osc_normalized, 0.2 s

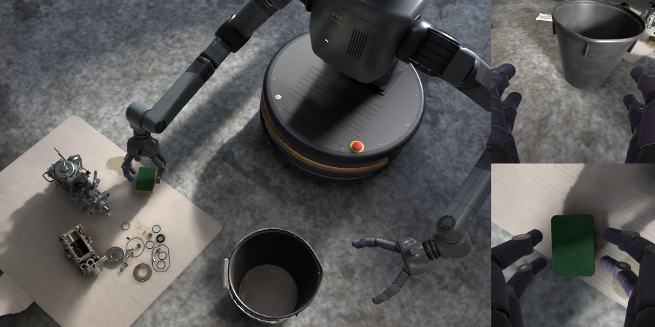R 645 -422 50, 34 23 -91, 54 -84 -1, 81, tips 22 -50 176, 22 50 176, -22 50 176, -22 -50 176. L 540 421 266, 69 -57 -45, -61 -79 6, 151, tips 22 88 176, 22 -88 176, -22 -88 176, -22 88 176. Camera 1159 363 1823, -39 -26 -88, -60 80 3

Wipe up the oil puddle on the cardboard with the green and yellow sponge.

[0.028, 0.019, -0.061, 0.000, 0.000, 0.000, 0.24, 0.000, 0.050, 0.000, 0.000, -0.050, 0.000, 0.000, -0.050, 0.000, 0.000, 0.050, 0.000, 0.000, 0.000, 0.000, 0.000, 0.000, 0.000, -1.00, 0.000, 0.000, 0.000, 0.000, 0.000, 0.000, 0.000, 0.000, 0.000, 0.000, 0.000, 0.000]
